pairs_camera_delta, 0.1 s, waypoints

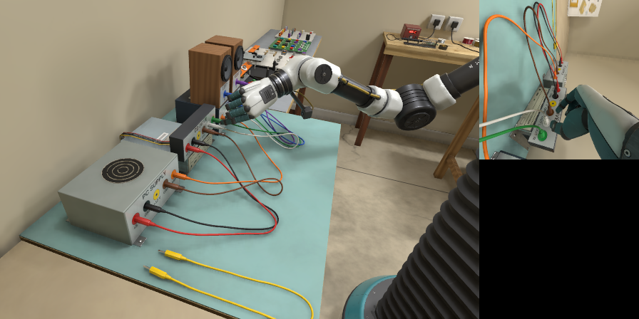R -31 -104 746, -83 28 48, -32 48 -82, 8, tips 16 30 125, 16 64 126, 7 43 74, -10 41 65, -21 39 58. Base. Camera 464, 6 -81 -59

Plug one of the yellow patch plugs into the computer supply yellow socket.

position x=+2 y=-2 z=+1 rotation rx=+0.2 ry=+0.2 rz=-0.3 grip=+1 thumb thumb_x=+0 thumb_y=-1 thumb_z=-1 index index_x=+0 index_y=+0 index_z=-1 middle middle_x=+0 middle_y=+0 middle_z=+0 ring ring_x=+0 ring_y=+0 ring_z=+0 little little_x=+0 little_y=+0 little_z=-1 | base forward=+11 left=+17 turn_left=+0.0
